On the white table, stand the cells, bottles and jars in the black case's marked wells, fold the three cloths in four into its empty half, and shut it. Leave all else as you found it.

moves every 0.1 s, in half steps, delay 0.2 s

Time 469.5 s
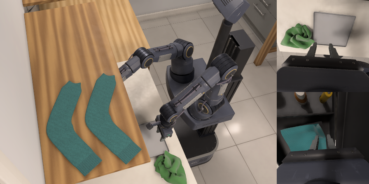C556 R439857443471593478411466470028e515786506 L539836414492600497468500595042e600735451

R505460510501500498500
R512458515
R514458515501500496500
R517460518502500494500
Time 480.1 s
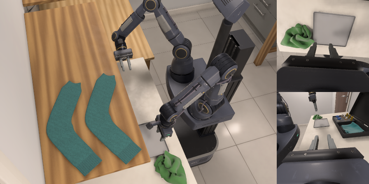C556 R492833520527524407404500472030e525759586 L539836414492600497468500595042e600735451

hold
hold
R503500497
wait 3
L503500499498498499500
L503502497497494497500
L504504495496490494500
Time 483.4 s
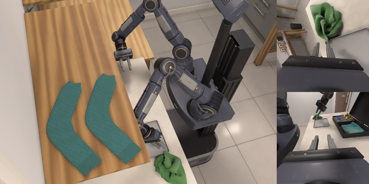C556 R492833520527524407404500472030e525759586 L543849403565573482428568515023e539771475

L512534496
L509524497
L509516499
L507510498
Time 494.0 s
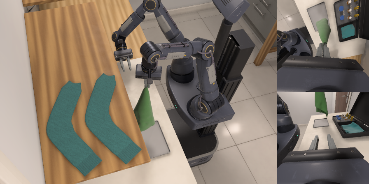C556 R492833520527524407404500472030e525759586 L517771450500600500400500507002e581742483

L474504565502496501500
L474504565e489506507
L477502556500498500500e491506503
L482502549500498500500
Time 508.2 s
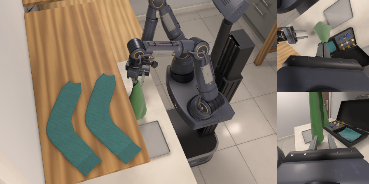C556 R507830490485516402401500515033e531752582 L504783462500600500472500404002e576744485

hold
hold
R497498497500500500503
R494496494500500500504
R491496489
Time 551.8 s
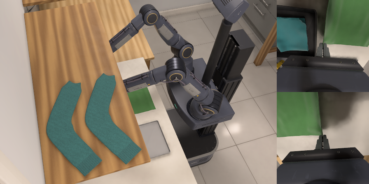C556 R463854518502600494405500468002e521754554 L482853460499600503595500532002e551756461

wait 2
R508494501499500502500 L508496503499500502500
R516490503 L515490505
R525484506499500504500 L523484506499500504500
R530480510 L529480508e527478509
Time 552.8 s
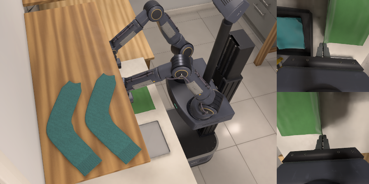C556 R470850521499600492405497469002e530748559 L490849463496600502595503532002e560749462

R552494515498500506500 L554494516498500506500
R552498515498500506500 L551496517499500504500
R552502515498500506500 L551500517499500504500
R550506515499500504500 L550506515498500506500
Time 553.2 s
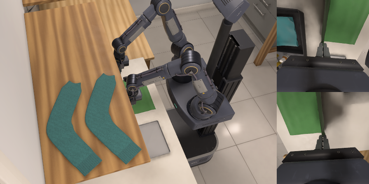C556 R481848524495599491405492469002e539743565 L500847466492600501594507532002e571743462

R550512515499500504500 L550514515498500506500
R548518514498500506500 L548520514498500506500e527490513
R548522514498500506500 L548522514498500506500
R548522514499500504500 L547522516498500506500
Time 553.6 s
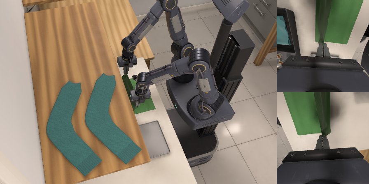C556 R492850527491599490406488469002e546741569 L511849469488599500594511532002e578740463

R544524513499500504500 L544524515499500504500
R542528512498500506500 L542528512499500504500
R539528511 L539530511499500504500
R535528510499500504500 L534528511499500504500
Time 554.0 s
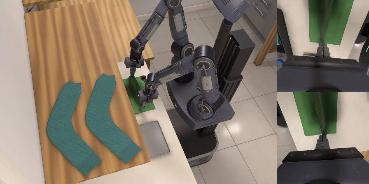C556 R501855530488599488406485469002e550740571 L520855473485599499594515532002e582739466

R529528508 L528526510
R525524508499500502500 L525524506499500502500
R519518506499500502500 L520522504499500502500
R518514504 L518518504499500502500
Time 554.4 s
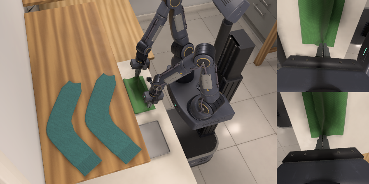C556 R508862533486598488407482469002e549740570 L527861475483598498593517532002e581739469

R512510502499500502500 L511512504
R508506501 L509508503499500502500
R504504501 L506506502
L504504499
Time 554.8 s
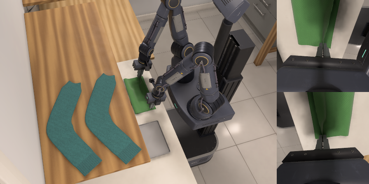C556 R511865533484598487407481469002e548740569 L530864476481598497593519532002e581740472

R502498501
hold
hold
R501498503 L506500500
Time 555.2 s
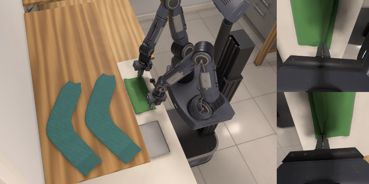C556 R511865534484598487407481469002e548740569 L530865476480598497593520532002e581740472

R503496505499500502514 L507500498501500498514
L507500498
R502496501500500500526 L504498499500500500526
R502496501
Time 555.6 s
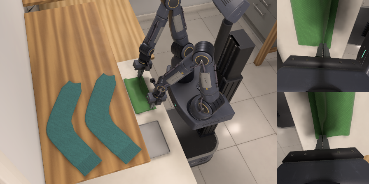C556 R511865534484598487407481469003e549740570 L530865476481598497593519532005e581740472

R502496501 L503496499
hold
hold
hold
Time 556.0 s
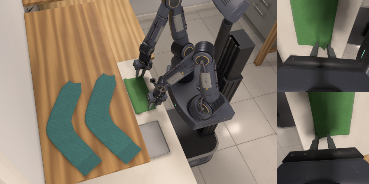C556 R511864534484598487407481469028e549740570 L531864476481598497593519532028e582739472

R507498498 L508498503
R516498497 L513498506
R525498496 L518498510
R528496497 L523496512
R530492499 L526492511
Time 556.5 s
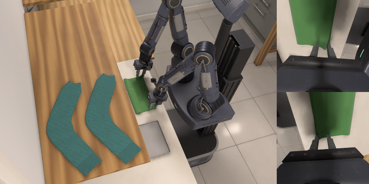C556 R513864534484598487407481469028e551739570 L532864477481598497593519532028e583739473

R527486501 L525488506
R518480504 L519480500
R509472505 L513472494
R504468506 L510468491
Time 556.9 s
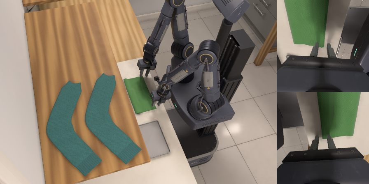C556 R519862534484598487407481469028e556739574 L537862479481598497593519532028e589737472

R503468505 L508468490
R499470502500504500500 L504470487501498498500
R496474499501508498500 L502474482503496497500e523496476
R496482494502512494500 L498478476503492497500e514498477
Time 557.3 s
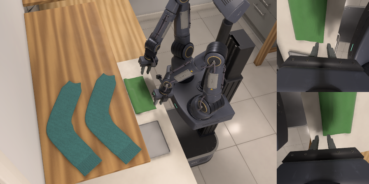C556 R519856535484598487407481470028e564739581 L539855477481598497593519532028e596735466

R492486491503518492500 L494482473504488495500e506498475
R491490489503520492500 L493484470504486493500e502500475
R491490489503520492500 L493484470504486493500e501500479
R491490489503520492500 L493484470504486495500e500498481
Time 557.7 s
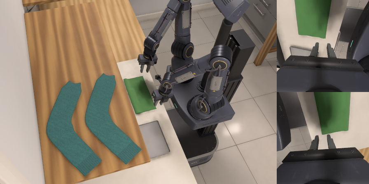C556 R517852534487599490403485480028e563739580 L538851471484599499591515539028e598735460

R493490489503522492500 L495484471504486495500e499498483
R493490489500522494500 L495484471504486495500e499500483
R491490489500520494500 L493484470506486494500e499502483
R491490489503520492500 L495484471506488494500
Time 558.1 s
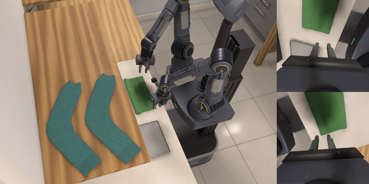C556 R515850532491599493401491495028e560739577 L536848465489599501587509549028e598735456

R492488487503520492500 L493484470504486495500
R493488489502520494500 L494484473504486495500
R494490492502518494500 L496486475504488495500
R496494492500514494500 L496488480503492497500
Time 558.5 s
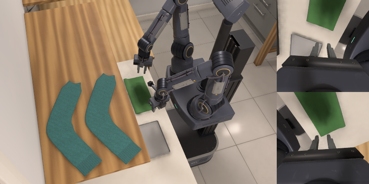C556 R513848529496600495401496510028e558739574 L534844459493600504582504558028e598735453

R496496494499510496500 L498492487501494496500
R499496497501506498500 L500494494501496498500
hold
L502500501
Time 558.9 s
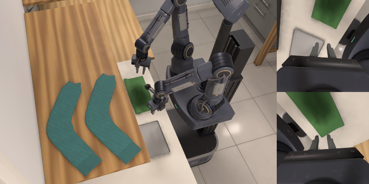C556 R512847527499600496402500520028e556739572 L533842455496600506578500562028e598735452

hold
R502500501500500500503
R501500498500504500500 L496496499500496500500
R502500494500508500507 L491494497500492500497
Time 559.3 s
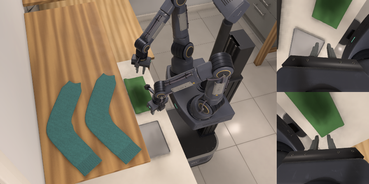C556 R512847527499600497402500520028e556739572 L533842455496600506578500563028e598735452

R501500490500510500500 L482494496501486503500
R501500485500514500506 L475492494501482503500
R500500481502520501500e493496477 L467490491501478503500
R501502479502524501507 L461486489501474503500
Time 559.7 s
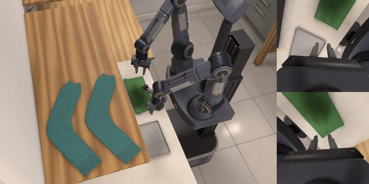C556 R512847526499600497404500527041e555739571 L530841454494600506573500568028e595736454

R501504477501526498500 L460486489501470503494
R502504475501528498507 L457486490501468503491
R500502475500528500500 L453486488501468503500
R500502475502528501508 L453484488501468504497
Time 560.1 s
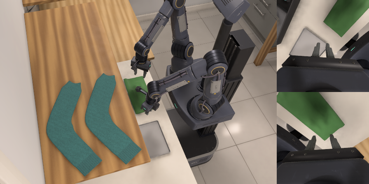C556 R512848521500600498410501544054e552738565 L521839452492600505557500582016e589736458

R500502475503528499500 L453484488503468505500e470510526
R500502475501528498507 L456486487503468503497
R500504475500528500500 L453486488501468503500
R502506475500526500500 L451488490501468504500
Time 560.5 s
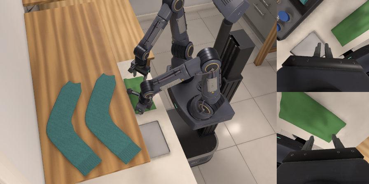C556 R511848515500600500421500562069e551738559 L511836449488599504536500593010e583738463

R501508477500524500500 L442496491500470506500
R501510477500524500504 L437504492499470508500
R501512477500524500500 L432508494499468508500
R503514478500522500500 L430508493501468509497
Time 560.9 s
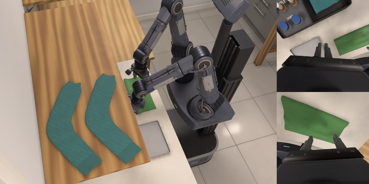C556 R511850510500600500435500576074e549739553 L499834447485599502513500599010e573742467

R504514476500522500500 L428508495501470511500
R503514478500522500503 L430508493499470510490
R505514479500522500500 L430508493499470510500e446540528
R505514479500520500500 L430510493499470508500
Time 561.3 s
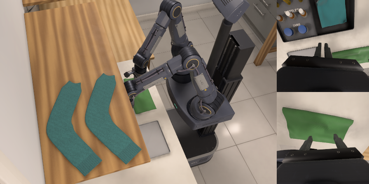C556 R511853505500600500449500586077e547740547 L483836446479598497490500599010e562749472

R503516484499518502500 L435518493499476508500
R502520488499514502500 L440528490500484506500
R502522494498510499500 L448534491499492504500
R503522497498508499500 L454538491
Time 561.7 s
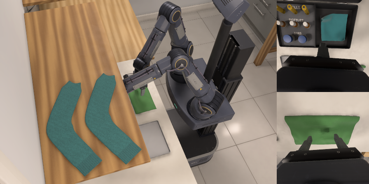C556 R511857501500600500462500593077e546741541 L468840444475596492470500595000e551758475

R502520501500504500500 L464536494
R502516501500502500500 L471530492
R502512501500502500500 L479522495
R502508501500502500500 L486514497
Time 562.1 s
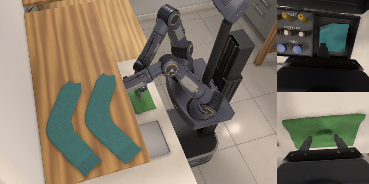C556 R511862501500600500467500594077e544742538 L459848442474596491468500595000e543766473

L494506500
R502500501
hold
hold
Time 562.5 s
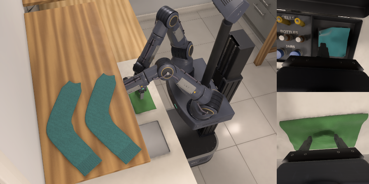C556 R512864501500600500468500595077e543743537 L456851442474596491468500595000e541769472

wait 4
L500502500
L499508497
L499518497
L499522497
L497522497
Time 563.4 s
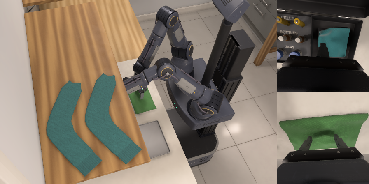C556 R512864501500600500468500595077e543743537 L455852441474596491468500595000e540770472

L493520496
L489514494
L484508492
L480504491
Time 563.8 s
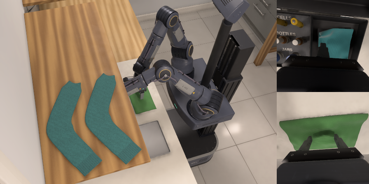C556 R512864501500600500468500595077e543743537 L454857440474596491468500595000e538773471

L480504489
L478502490
L478502490
L480500491
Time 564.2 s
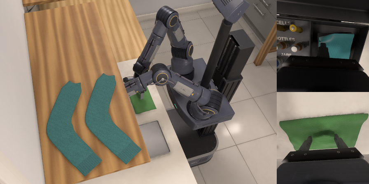C556 R512864501500600500468500595077e543743537 L449859438474596491468500595000e534778468

L482500492
L487500496
L491500495
hold
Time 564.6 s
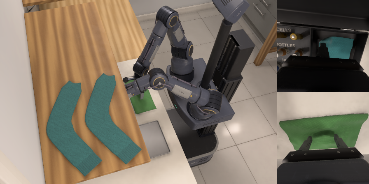C556 R512864501500600500468500595077e543743537 L444859436474596491468500595000e532782465

L500498500
hold
hold
hold
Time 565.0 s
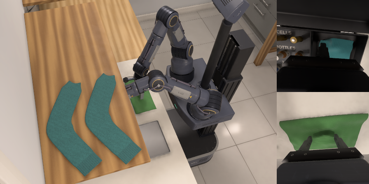C556 R512864501500600500468500595077e543743537 L443859436474596491468500595000e531783465

L503500499
L503504499
L502506501
L502504501
L502504501
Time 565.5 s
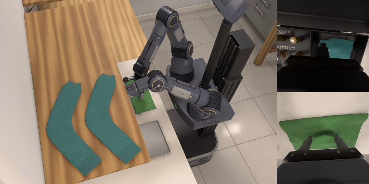C556 R512864501500600500468500595077e543743537 L443860436474596491468500595000e531784465

L502504501
L502504501
L502504501
L502506501
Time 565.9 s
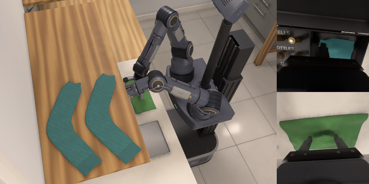C556 R512864501500600500468500595077e543743537 L443861436474596491468500595000e531784465

L502506501
L502506501
L502504501
L503504499
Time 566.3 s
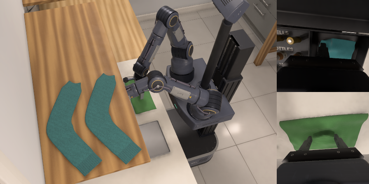C556 R512864501500600500468500595077e543743537 L443863436474596491468500595000e530785465

L503504499
hold
L502498501
hold
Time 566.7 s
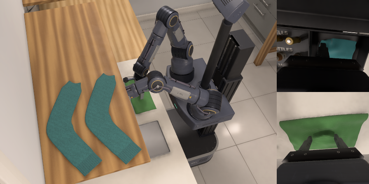C556 R512864501500600500468500595077e543743537 L443863436474596491468500595000e530785465

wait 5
L504492501
L504484501
L506474502
L506466500
L510458501
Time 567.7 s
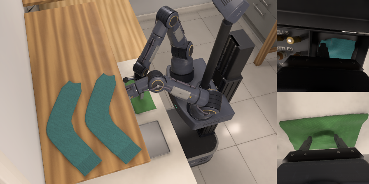C556 R512864501500600500468500595077e543743537 L443861436474596491468500595000e531783465

L516456501
L532456498501500498500
L550462496501500496500
L561466493501500496500
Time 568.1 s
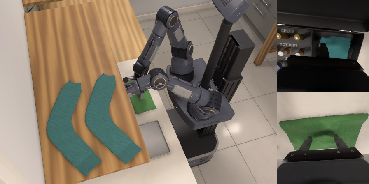C556 R512864501500600500468500595077e543743537 L446853436474596491468500595000e535776465

L568468491502500494500
L568470491502500494500
L570468492502500494500
L570468492502500494500e542456506
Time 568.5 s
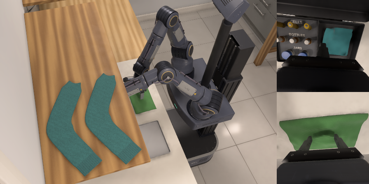C556 R512864501500600500468500595077e543743537 L459846435477597492468500595000e544764466

L570468494502498494500
L568470493502498494500
L568470491502500494500
L571470490
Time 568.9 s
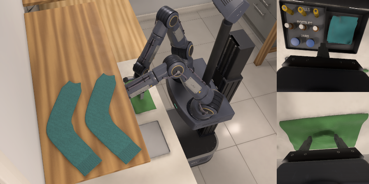C556 R512864501500600500468500595077e543743537 L474839433480598494468499595000e554754467

L570474492501500496500
L571484490502500494500
L571492488503500492500e539476496
L572496486500500494500
